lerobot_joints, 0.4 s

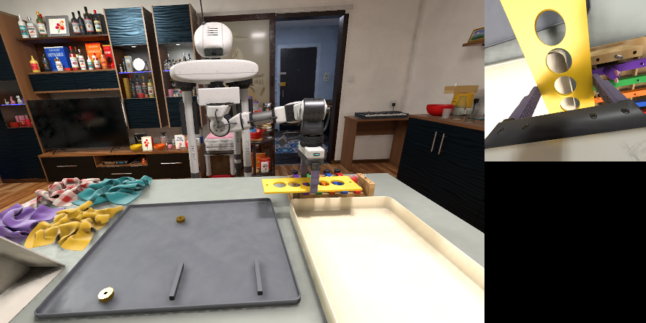R joints -67 98 83 91 81 96 78, 750 196 115, 1 0 -100, -97 23 -1, 99. Torso joints 555. Base. Camera 1324 -146 411, -92 21 -33, 23 97 -4
{"j1.pos": -67.3, "j2.pos": 98.4, "j3.pos": 83.1, "j4.pos": 91.0, "j5.pos": 81.4, "j6.pos": 96.3, "j7.pos": 78.4, "grip.pos": 90, "t1.pos": 554.5, "forward.pos": 0.0, "left.pos": 0.0, "turn_left.pos": 0.0}

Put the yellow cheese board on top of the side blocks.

{"j1.pos": -79.4, "j2.pos": 97.7, "j3.pos": 82.3, "j4.pos": 92.8, "j5.pos": 81.7, "j6.pos": 97.2, "j7.pos": 89.6, "grip.pos": 81, "t1.pos": 554.5, "forward.pos": 0.0, "left.pos": 0.0, "turn_left.pos": 0.0}
